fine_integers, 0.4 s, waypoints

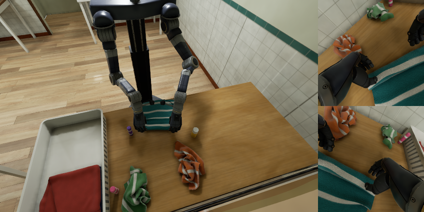R 557 -99 857, -10 22 -97, 95 -27 -16, 32, tips 15 23 124, 21 70 125, 4 70 125, -13 71 121, -28 73 109. L 607 67 857, -20 -12 -97, -95 28 16, 32, tips 15 -23 125, 21 -70 126, 4 -70 125, -12 -71 122, -27 -73 109. Base. Camera 1045 -125 1733, -58 15 -80, 26 96 -1
55743,-9932,85678,-23325,-17336,-711,3180,1489,2326,12405,2104,7012,12498,350,7000,12488,-1278,7135,12136,-2778,7309,10912,60700,6722,85747,17573,-23160,-314,3194,1528,-2324,12462,2092,-6988,12560,403,-7048,12548,-1214,-7147,12197,-2736,-7320,10910,0,0,0

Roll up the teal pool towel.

55848,-9995,82610,-23362,-17342,-576,3162,1499,2293,12411,2108,7018,12497,346,7012,12489,-1281,7128,12139,-2770,7293,10911,60719,6663,82675,17662,-23060,-321,3226,1541,-2290,12468,2088,-7012,12585,405,-7056,12553,-1217,-7140,12200,-2728,-7304,10909,22,10,6
